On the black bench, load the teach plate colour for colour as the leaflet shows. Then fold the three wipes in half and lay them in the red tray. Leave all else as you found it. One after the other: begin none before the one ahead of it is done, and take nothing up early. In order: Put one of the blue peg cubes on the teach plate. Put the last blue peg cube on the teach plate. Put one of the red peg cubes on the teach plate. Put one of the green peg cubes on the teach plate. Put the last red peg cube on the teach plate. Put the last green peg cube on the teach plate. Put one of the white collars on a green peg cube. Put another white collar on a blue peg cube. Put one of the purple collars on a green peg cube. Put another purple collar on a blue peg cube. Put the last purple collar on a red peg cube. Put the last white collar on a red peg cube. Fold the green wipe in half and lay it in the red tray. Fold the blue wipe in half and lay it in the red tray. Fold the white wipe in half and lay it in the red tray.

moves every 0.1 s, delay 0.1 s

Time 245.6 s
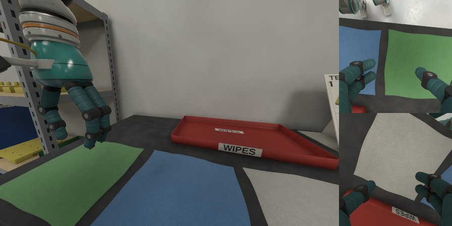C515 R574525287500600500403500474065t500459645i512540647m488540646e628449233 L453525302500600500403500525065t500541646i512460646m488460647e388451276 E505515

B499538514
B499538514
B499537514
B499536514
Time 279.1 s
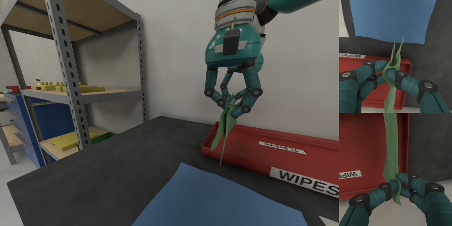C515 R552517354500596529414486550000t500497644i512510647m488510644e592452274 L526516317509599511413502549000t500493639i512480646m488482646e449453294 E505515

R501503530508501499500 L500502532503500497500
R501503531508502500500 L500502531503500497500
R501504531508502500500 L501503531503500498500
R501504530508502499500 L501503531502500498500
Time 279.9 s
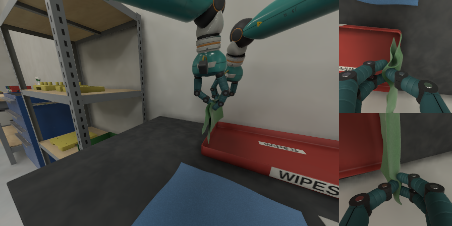C515 R553520379503588548416476549000t500497644i512510647m488510644e579462282 L527518342515597517413505550000t500493639i512480646m488482646e455461294 E505515

R501501507 L501500507501500499500
R500500502501500500500
hold
hold
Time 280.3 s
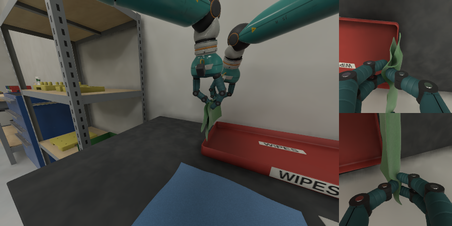C515 R553520384504585552416474548000t500497644i512510647m488510644e576463283 L527519348516597518414505550000t500493639i512480646m488482646e457462294 E505515

hold
hold
hold
hold
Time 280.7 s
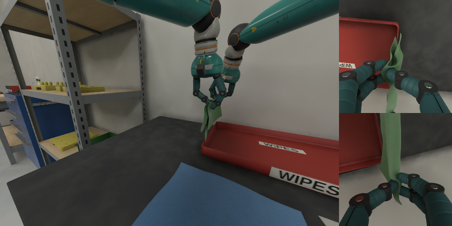C515 R553520384504585552416474548000t500497644i512510647m488510644e576463283 L527519348516597518414505550000t500493639i512480646m488482646e457462294 E505515

hold
hold
hold
hold
R501504500500500501500 L500503499
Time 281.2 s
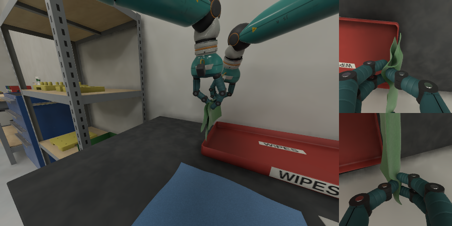C515 R553520384504585552416474548000t500497644i512510647m488510644e576463283 L527519348516597518414505550000t500493639i512480646m488482646e457462294 E505515

R501507500500500502500 L501506499
R502511500499499503500 L502510498499500501500
R503513500499499504500 L503512497
R503514499499499504500 L504513497499500501500
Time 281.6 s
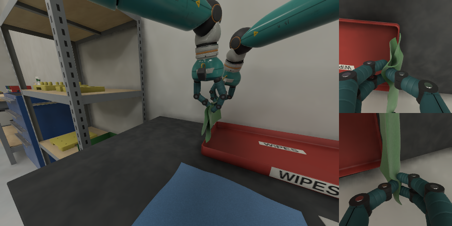C515 R553523384500586551417472548000t500497644i512510647m488510644e577465283 L527522347516597517414505550000t500493639i512480646m488482646e457463294 E505515

R503514499499499504500 L504513497
R504514499499499505500 L506512495
R505514498499499505500 L507512495
R506513497498499504500 L508511495
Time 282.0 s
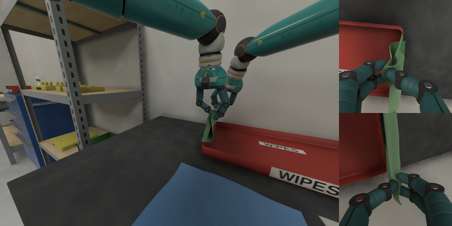C515 R554530383493587549418467547000t500497644i512510647m488510644e579469283 L530528345515597517413505550000t500493639i512480646m488482646e460466294 E505515

R507512496498499503500 L508510494501500500500
R509511495498498502500 L509510494
R511509495497498501500 L509510495
R511508494497499501500 L509509495501500500500
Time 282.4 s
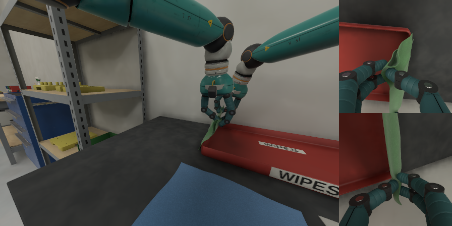C515 R558535381489588546419465547000t500497644i512510647m488510644e582473282 L534532343515597517413504550000t500493639i512480646m488482646e462468293 E505515

R511507494498499502500 L509509494
R512508494498499502500 L510508493501500500500
R511508494497499501500 L510508493502500499500
R511507494498499501500 L510508494
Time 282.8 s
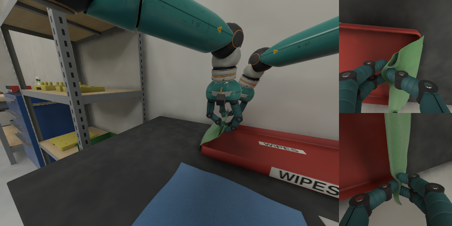C515 R562538378486590542419465547000t500497644i512510647m488510644e586475281 L538536340515597519413503550000t500493639i512480646m488482646e465470292 E505515

R511507494498499501500 L509509494
R512508494498499501500 L510509494501500500500
R512507494498499501500 L511508494
R511507494498499501500 L510508494501500499500
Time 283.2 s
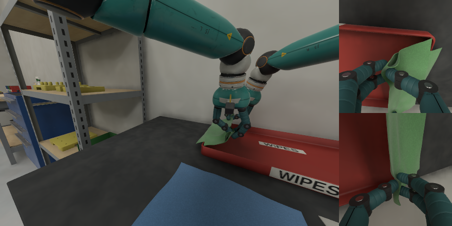C515 R568542375484591539419466547000t500497644i512510647m488510644e589477279 L542540338515597521413503550000t500493639i512480646m488482646e468472291 E505515

R511508494498500501500 L510508493502500499500
R511508494498500501500 L509508494
R511508494499499501500 L510508494501501500500
R511509494499499501500 L510509494501500500500
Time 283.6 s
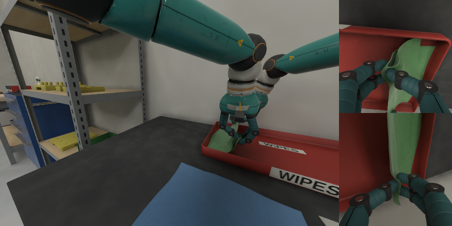C515 R572545373482591536419466547000t500497644i512510647m488510644e591478278 L547544335516596523413503550000t500493639i512480646m488482646e471474289 E505515

R511509494498499501500 L510509494502500500500
R510508495 L510508493
R510508495499500501500 L510508494502500500500
R511508494499500501500 L510508494
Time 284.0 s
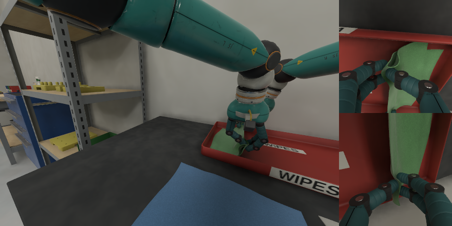C515 R577549370481592534419466547000t500497644i512510647m488510644e594481276 L551548333516596524414501550000t500493639i512480646m488482646e475477287 E505515

R511508494 L510508494501500500500
R510508495 L509508494501500500500
R508508496499499500500 L507507495501500500500
R506505497 L506506496501500500500
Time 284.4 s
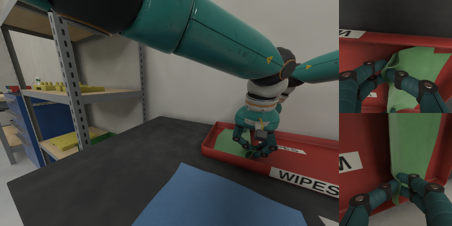C515 R581552367480592533419465547000t500497644i512510647m488510644e597482275 L555551330516595526413500550000t500493639i512480646m488482646e480479285 E505515

R505504498 L504504498
L502502498
R501501499
L500500500
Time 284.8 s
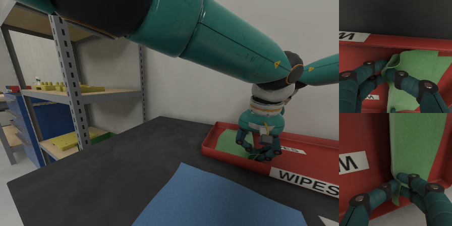C515 R583554366480592532419466547000t500497644i512510647m488510644e597483274 L557553329516595527413500550000t500493639i512480646m488482646e482480283 E505515

hold
hold
R500500500499500501500
Rt500511493i500486494m500495498 Lt500500499i500510496m500510496
R500500501500500500500t500493499i500501498m500505501 Lt500518504i500502499m500500499
